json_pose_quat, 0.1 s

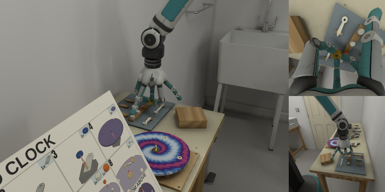R 625 100 54, 1 0 -100, 89 -46 1, 24, tips 0 -20 133, 105 -34 136, 12 16 133, -12 16 133, -106 -34 135. Base. Camera 193 906 524, 45 -78 -43, -86 -50 1
{"arm": {"position": [0.625, 0.100, 0.054], "rotation": [0.004, 0.854, 0.521, 0.002], "gripper": 0.024, "thumb": [0.000, -0.020, 0.133], "index": [0.105, -0.034, 0.136], "middle": [0.012, 0.016, 0.133], "ring": [-0.012, 0.016, 0.133], "little": [-0.106, -0.034, 0.135]}, "base": [0.000, 0.000, 0.000]}

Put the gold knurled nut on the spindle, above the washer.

{"arm": {"position": [0.592, 0.153, 0.061], "rotation": [0.000, 0.851, 0.524, -0.001], "gripper": 0.021, "thumb": [0.000, -0.018, 0.132], "index": [0.109, -0.036, 0.132], "middle": [0.011, 0.015, 0.132], "ring": [-0.010, 0.015, 0.133], "little": [-0.107, -0.034, 0.134]}}
